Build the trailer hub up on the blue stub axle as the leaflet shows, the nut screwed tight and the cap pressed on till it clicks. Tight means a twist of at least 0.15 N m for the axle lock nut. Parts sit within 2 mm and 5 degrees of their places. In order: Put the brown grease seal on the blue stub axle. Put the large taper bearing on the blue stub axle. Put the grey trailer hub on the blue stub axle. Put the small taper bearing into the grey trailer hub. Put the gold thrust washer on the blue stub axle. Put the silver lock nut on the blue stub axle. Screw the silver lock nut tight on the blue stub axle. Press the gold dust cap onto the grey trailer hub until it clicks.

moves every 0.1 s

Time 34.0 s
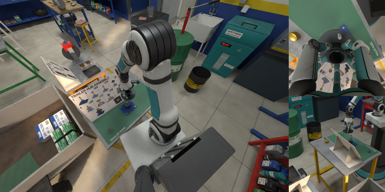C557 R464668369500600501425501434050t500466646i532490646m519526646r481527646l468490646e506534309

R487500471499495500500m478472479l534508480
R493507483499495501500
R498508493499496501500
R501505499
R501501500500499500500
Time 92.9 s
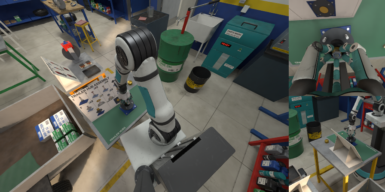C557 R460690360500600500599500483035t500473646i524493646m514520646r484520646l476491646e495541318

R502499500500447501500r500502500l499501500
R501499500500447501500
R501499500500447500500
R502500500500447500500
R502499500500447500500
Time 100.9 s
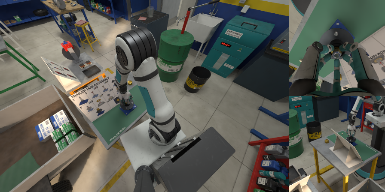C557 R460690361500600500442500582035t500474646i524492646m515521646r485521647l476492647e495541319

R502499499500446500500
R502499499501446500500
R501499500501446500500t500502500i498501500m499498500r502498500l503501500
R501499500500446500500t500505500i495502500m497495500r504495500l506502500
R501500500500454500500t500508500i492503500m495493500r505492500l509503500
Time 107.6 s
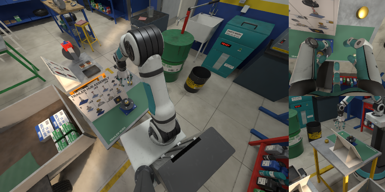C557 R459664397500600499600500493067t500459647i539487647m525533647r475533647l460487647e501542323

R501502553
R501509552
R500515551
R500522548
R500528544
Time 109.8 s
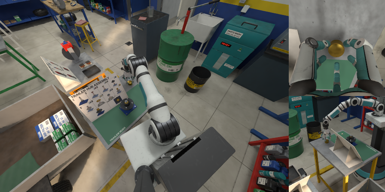C557 R458710440500600500600500493067t500459647i539487647m525533647r475533647l460487647e492592360

R500515498
R500514499
R501512499
R501508499
R501504499
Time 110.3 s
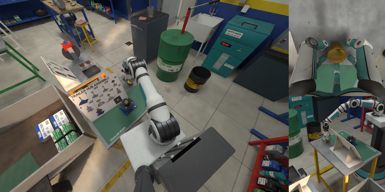C557 R458716440500600500600500493067t500459647i539487647m525533647r475533647l460487647e492597361

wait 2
Rt500502500i498501500m498498500r502498500l502501500
Rt500505500i494502500m496496500r504495500l505502500
Rt500509500i491503500m494493500r506493500l509503500
Rt500510500i494502500m494491500r503495500l511503500
Rt500505500i494502500m497495500r503495500l505502500
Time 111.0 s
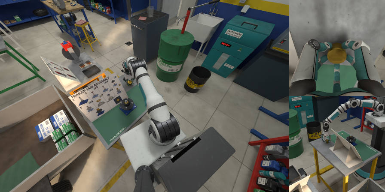C557 R458717440500600500600500493052t500466647i533490647m520528647r480528647l467490647e492597361

Rt500501499i498500499m499498499r501498499l501500499
Rt500509496i486504494m491488494r509488494l513504494
Rt500518491i475508487m484478487r516479487l525508487
R501499500t500525488i467511481m480472481r521472481l533511481
Rm480472481
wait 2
Ri468512481
hold
R500498499
hold
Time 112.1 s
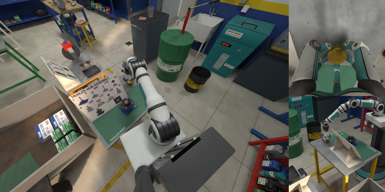C557 R458717440500600500600500493048t500469646i530490646m519527646r481526646l470491646e492597361

hold
hold
R501497499
R501494499
R501488499
R501482499
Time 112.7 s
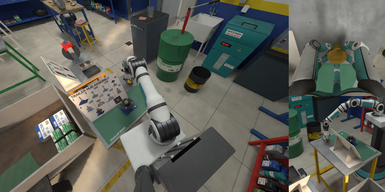C557 R458714439500600500600500493048t500469646i530490646m519527646r481526646l470491646e492596361

R501471498
R501461497m481471480l531509482
R501452493
R501447489
R501445484
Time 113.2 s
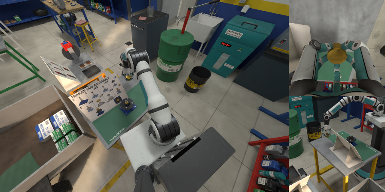C557 R458691436500600500600500493048t500469646i530490646m519526646r481526646l470490646e494579356

R501447478
R502451471
R502455465
R501462458
R501470452
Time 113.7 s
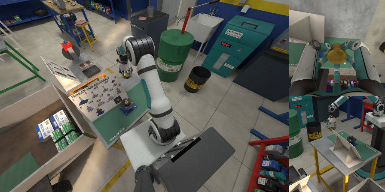C557 R458668419500600501600500493048t500469646i530490646m519526646r481526646l470490646e497556340

R502479447
R502486445
R502494444
R501501443
R502507444
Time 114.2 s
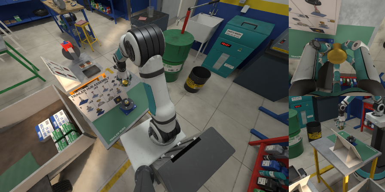C557 R459664390500600501600500493048t500469646i530490646m519526646r481526646l470490646e502540321

R502511445
R502516447i468513481
R502520449
R502523458
R502523468
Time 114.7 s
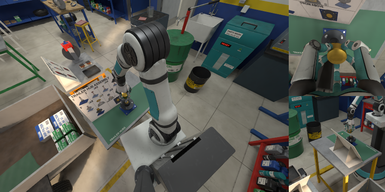C557 R459674365500600500600500493048t500469646i530490646m519526646r481526646l470490646e503536311

R502520480
R502515490
R502509496
R501504499
hold
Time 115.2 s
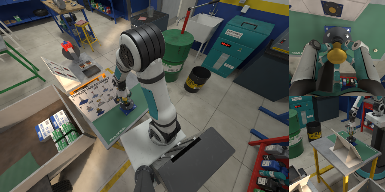C557 R459680360500600500600500493048t500469646i530490646m519526646r481526646l470490646e500537313

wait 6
R502500500
hold
Rt500524488i469514481m482470480l531510483
hold
hold
R502501500
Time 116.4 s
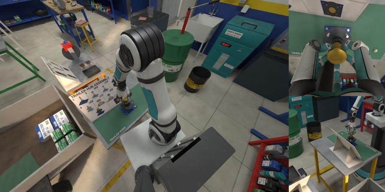C557 R459681360500600500600500493048t500469646i531490646m519526646r481526646l470490646e500537313

R503503500
R502506500
R502509499
R501510500
R502510500
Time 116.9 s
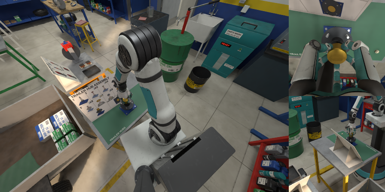C557 R460684360500600500600500493048t500469646i531490646m519526646r481526646l470490646e498539315

R502510500
R501509499
R501507499
R501505500
R502504500
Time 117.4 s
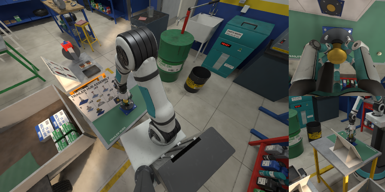C557 R460689361500600500600500493048t500469646i531490646m519526646r481526646l470490646e496541318

R502503499
R502504499
R502505500
hold
hold
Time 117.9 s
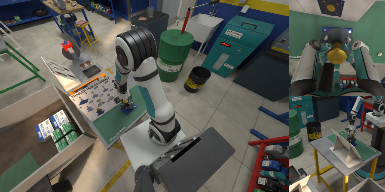C557 R459690361500600500600500493048t500469646i530490646m519526646r481526646l470490646e495541319

R502503499
R502501499
R502499499
R502497499
R502496499
hold
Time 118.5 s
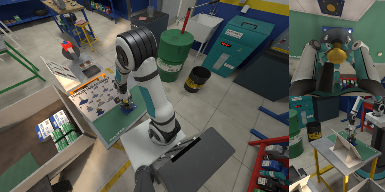C557 R460690360500600500600500493048t500469646i530490646m519526646r481526646l470490646e496541318

hold
R502499499
hold
hold
hold
R501499500
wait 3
Rt500523489i470513482m482471481r520475483l529509484
Rt500511496i485507494m491485493r510487494l515504494
Rt500499500i499500500m500499500r500499500l501500500
Ri501500500m500501500r499500500l499500500
hold
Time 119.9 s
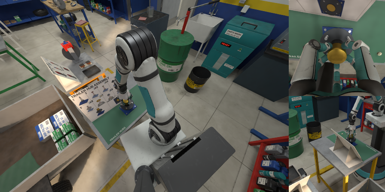C557 R460690361500600500600500493051t500467646i532489647m520528647r480527647l468490647e495541318

Rt500500499i500500499m500500499r500500499
Rt500499500i501500500m501500500r500501500l499500500
Rt500495500i505499500m503503500r497504500l495498500
Rt500493500i506498500m504504500r496505500l493497500
Rt500495500r497504500l495498500
Ri502499500
R502491499m500501500
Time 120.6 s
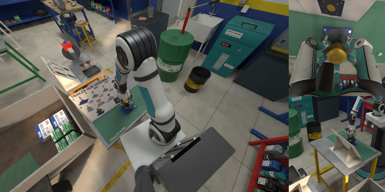C557 R460690361500600500600500493064t500460646i538488646m524532646r476532646l462488646e495541318

R502477499
R502463500
R502456500
R502458500
R501466500
